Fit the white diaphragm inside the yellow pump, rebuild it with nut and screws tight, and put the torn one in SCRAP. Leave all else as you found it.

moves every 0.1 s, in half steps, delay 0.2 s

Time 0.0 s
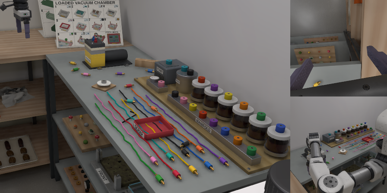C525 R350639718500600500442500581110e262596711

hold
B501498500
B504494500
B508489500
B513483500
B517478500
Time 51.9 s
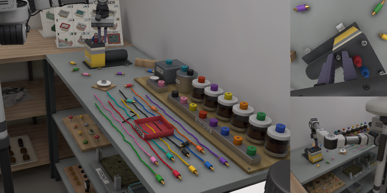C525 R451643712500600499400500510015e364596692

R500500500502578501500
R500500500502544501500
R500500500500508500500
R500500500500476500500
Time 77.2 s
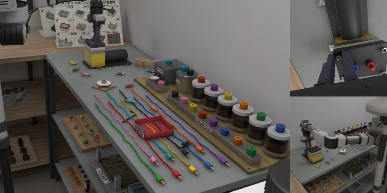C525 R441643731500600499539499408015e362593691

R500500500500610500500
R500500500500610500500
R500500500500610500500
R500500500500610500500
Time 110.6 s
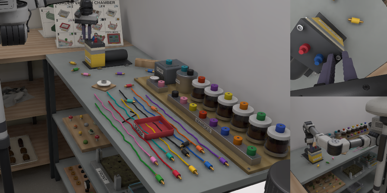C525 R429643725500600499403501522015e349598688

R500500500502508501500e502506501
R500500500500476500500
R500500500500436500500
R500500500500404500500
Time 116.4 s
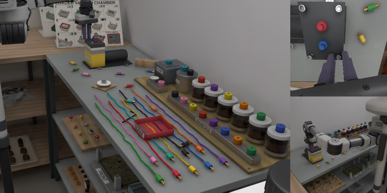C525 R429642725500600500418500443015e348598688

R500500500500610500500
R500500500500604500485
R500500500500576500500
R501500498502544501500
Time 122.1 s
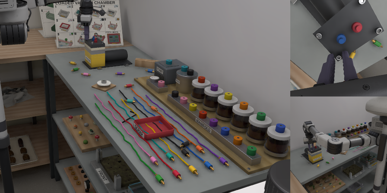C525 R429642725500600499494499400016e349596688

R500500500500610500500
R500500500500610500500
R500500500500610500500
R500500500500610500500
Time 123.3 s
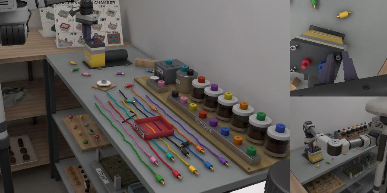C525 R429642725500600499418500558012e349599688

R500500500500404500500
R500500500500392500500
R500500500500390500500e500500500
R500500500500388500500
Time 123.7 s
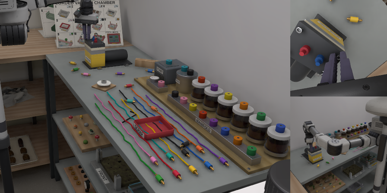C525 R429642724500600499400500508008e349598688

R500500500500388500500
R500500500500390500500
R500500500500390500500
R500500500500388500500
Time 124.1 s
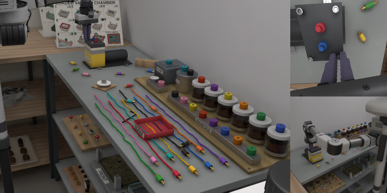C525 R429642724500600499427500432008e349598688

R500500500500388500500
R500500500500388500500e502500501
R500500500500390500500
R500500500500390500500
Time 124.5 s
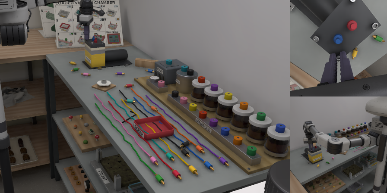C525 R429642724500600499502499400008e349596688

R500500500500388500500
R500500500500388500500
R500500500500390500500
R499500502500390500500
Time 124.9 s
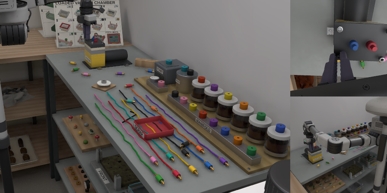C525 R429642724500600499575500434008e349595688

R499500502500388500500
R499500502500388500500
R500500500500388500500
R500500500500388500500
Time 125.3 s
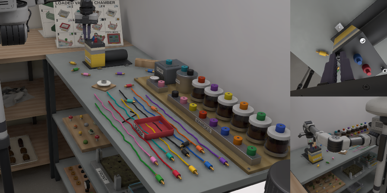C525 R429642724500600499599500511008e349593688

R499500502500390500500e496496498
R499500502500390500500
R499500502500392500510
R499500502500414500508
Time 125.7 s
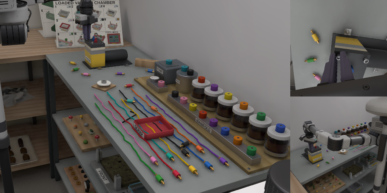C525 R429642724500600499559501581008e348591687

R499500502500442500500
R499500502500470500500
hold
hold
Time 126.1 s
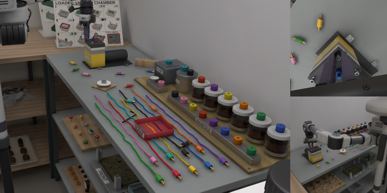C525 R429642725500600499506501600016e348589687

hold
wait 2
R500500500500528500500
R500500500500558500500
R500500500500582500500
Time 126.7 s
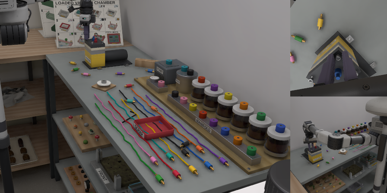C525 R429642725500600499505501600016e348588687

R500500500500598500500
R501500498500608500500
R501500498500610500500e499518502
R500500500501610498500
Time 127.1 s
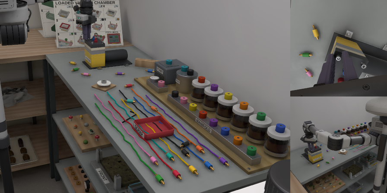C525 R429642725500600499558501581016e348590687

R500500500501608498500
R500500500500608500500
R500500500500608500500
R500500500500610500500
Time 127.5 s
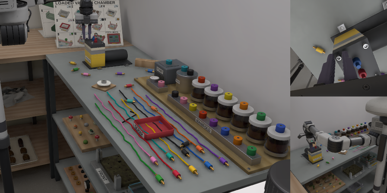C525 R429642725501600499599500513016e348593687

R500500500500610500500
R500500500500608500500
R500500500500608500500e504512502
R500500500500610500500
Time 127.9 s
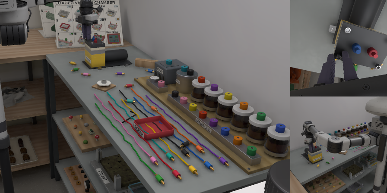C525 R429642725500600499570499429016e349594688

R500500500500610500500
R500500500501610498500
R500500500501608498500
R500500500500608500500
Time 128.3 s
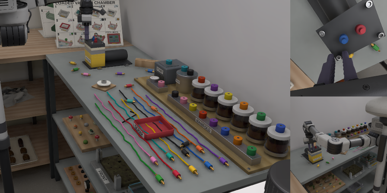C525 R429642725500600499506499400016e349596688

R500500500500610500500
R502502501500610500500
R500500500500608500500
R500500500500608500500
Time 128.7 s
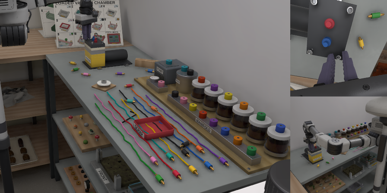C525 R429642725500600499431500428016e349597688

R500500500502610501500
R500500500502610501500e504508502
R500500500500604500484
R500500500500576500500
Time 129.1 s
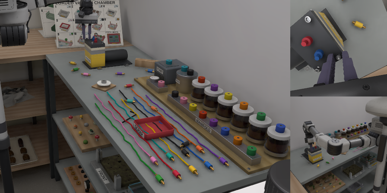C525 R429642725500600499400500501016e349598688

R500500500500542500500
R500500500500508500500
R500500500500476500500
R500500500500438500500
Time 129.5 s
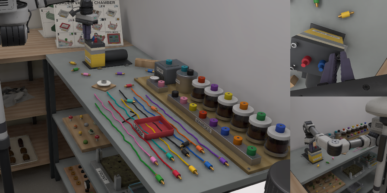C525 R429642725500600499416501555008e349599688

R500498500500406500500
R500498500500394500500
R500498500500392500500e502498501
R500498500500390500500
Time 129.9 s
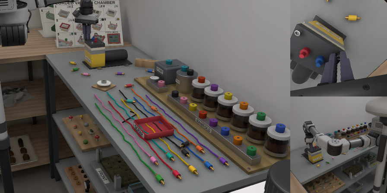C525 R429642725500600500401500516008e349598688

R500498500500390500500
R500498500500392500500
R500498500500392500500
R500498500500390500500
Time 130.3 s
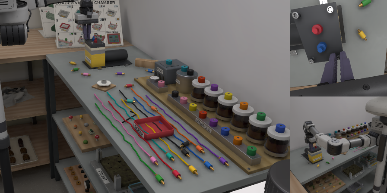C525 R429642725500600500421500439008e349597688

R500498500500390500500
R500496500500392500500
R500496500500392500500e500500500
R500496500500390500500
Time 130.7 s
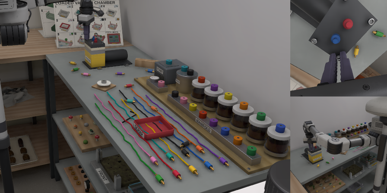C525 R429642724500600499490499400008e349596688

R500496500501390498500
R500496500501392498500
R499496502500392500500
R499496502500390500500
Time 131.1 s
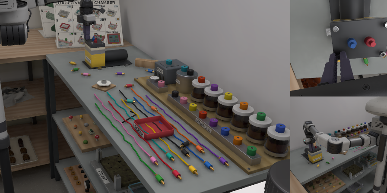C525 R429642724500600499566500425008e349595688

R499496502500390500500
R499496502500390500500
R499494502500390500500
R499494502500392500500
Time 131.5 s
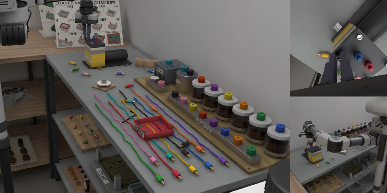C525 R429642724500600499600500497008e348593688

R499494502500392500500
R499494502500390500500e503488499
R499494502500394500500
R499494502500408500500
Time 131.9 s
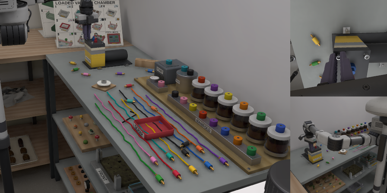C525 R429642724500600499571501570008e348590687

R499498502500430500500
R500502500500460500500
hold
hold
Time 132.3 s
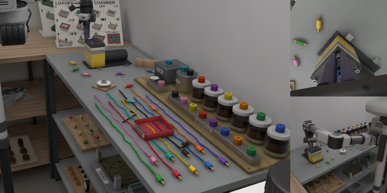C525 R429641725500600499511501599008e348588687

hold
R500502500500500500510
R500504500500500500508
hold
hold
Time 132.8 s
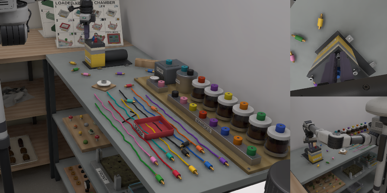C525 R429642724500600499505501600009e348588687

hold
hold
hold
hold
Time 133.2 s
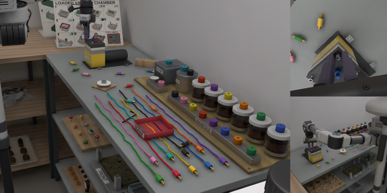C525 R429642725500600499505501600016e348588687

hold
R500498500500528500500
R500494500500552500500
R500486500500550500500
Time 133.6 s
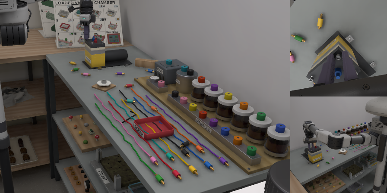C525 R429642725500600499507501600016e348588687

R501478498500536500500e502500501
R505474496500530500500
R510476494500532500540
R519486490500534500540
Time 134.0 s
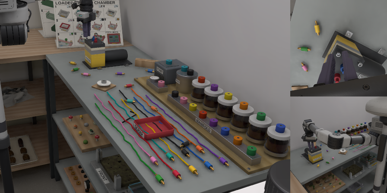C525 R429638724500600499540501592016e348588687

R526496484500534500540
R529500483502534501540
R529500483502534501540
R529504483500534500540
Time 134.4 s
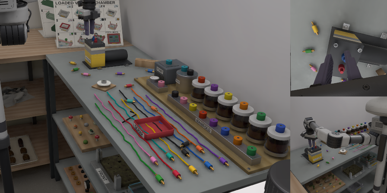C525 R434636722500600499562501578031e351587688

R525510486500534500537
R516520490500534500500
R507528495500534500500
R501536498500526500500
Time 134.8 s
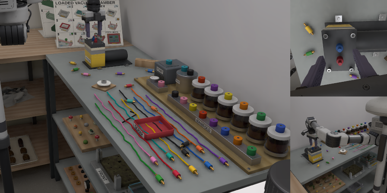C525 R439637719500600500580500560060e355588689

R500542500500514500500
R499548502500506500500
R500550500
R500546500
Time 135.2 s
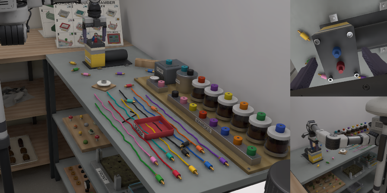C525 R440646718500600500589500546090e356592689

R500536500
R500520500
hold
hold
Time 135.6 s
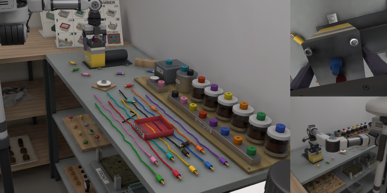C525 R440655718500600499589500545090e355596690

R500498500500500500460
R500498500500500500460
R500500500500500500460
Re502506501
R500500500500500500460
R500500500500500500460
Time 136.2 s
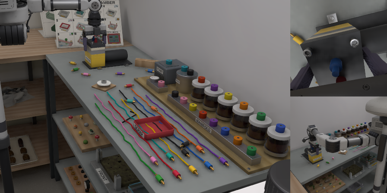C525 R440655718500600500589500546088e355597690

R500500500500500500490
R500500500500500500490
R500500500500500500490
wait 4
R500496500
R500490500
R500486500
R500482500
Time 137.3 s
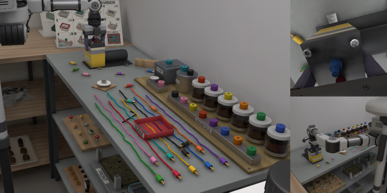C525 R440655718500600500589500545074e355597690

R500482500
R500482500
R500482500
hold
